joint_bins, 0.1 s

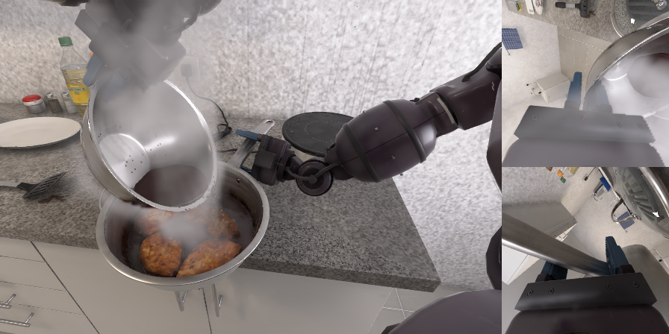R joints 68 92 -93 122 -72 -47 -81, 599 -326 1040, 89 45 7, -21 54 -82, 62. L joints 138 20 -96 87 -88 100 -144, 573 -109 1236, 55 46 -69, -54 -44 -72, 15. Torso joints 217. Camera 191 -53 1343, 65 -49 -58, -60 -80 0

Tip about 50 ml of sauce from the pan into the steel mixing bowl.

128 128 128 128 128 128 128 142 129 127 128 128 127 128 129 0 128
